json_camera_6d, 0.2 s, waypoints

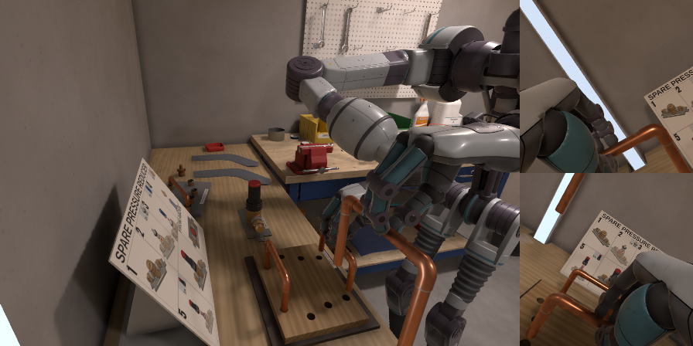R 186 153 673, -41 87 26, -88 -29 -38, 10, tips 21 44 153, 34 74 155, 9 74 155. L 159 58 355, -51 83 23, 82 38 42, 10, tips 21 -42 153, 33 -72 155, 8 -72 154. Base. Camera 1394, 3 -92 -40
{"right": {"position": [0.186, 0.153, 0.673], "rotation": [0.254, 0.385, -0.887, -0.878, -0.294, -0.379], "gripper": 0.010, "thumb": [0.021, 0.044, 0.153], "index": [0.034, 0.074, 0.155], "middle": [0.009, 0.074, 0.155]}, "left": {"position": [0.159, 0.058, 0.355], "rotation": [-0.265, -0.402, 0.877, 0.820, 0.385, 0.424], "gripper": 0.010, "thumb": [0.021, -0.042, 0.153], "index": [0.033, -0.072, 0.155], "middle": [0.008, -0.072, 0.154]}, "base": [0.000, 0.000, 0.000]}

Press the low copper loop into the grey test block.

{"right": {"position": [0.188, 0.142, 0.669], "rotation": [0.255, 0.391, -0.884, -0.875, -0.297, -0.383], "gripper": 0.000, "thumb": [0.023, 0.065, 0.146], "index": [0.032, 0.065, 0.151], "middle": [0.008, 0.064, 0.150]}, "left": {"position": [0.160, 0.058, 0.355], "rotation": [-0.265, -0.401, 0.877, 0.820, 0.385, 0.424], "gripper": 0.000, "thumb": [0.023, -0.063, 0.146], "index": [0.031, -0.060, 0.151], "middle": [0.008, -0.064, 0.150]}, "base": [0.000, 0.000, 0.000]}
